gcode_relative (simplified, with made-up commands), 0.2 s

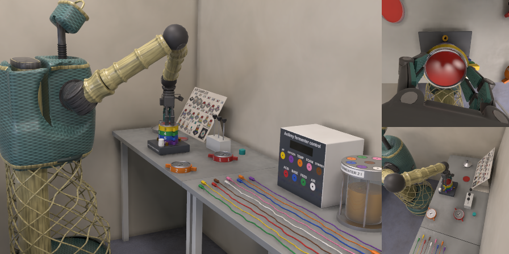R 604 -62 164, 0 0 -100, -35 -94 0, 86. Base. Camera -618 -2487 780, 48 85 -23, 87 -49 2

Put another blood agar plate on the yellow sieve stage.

G91 G1 X0.2 Y-0.2 Z-1.1 A0.0 B0.0 C0.0 S95.9
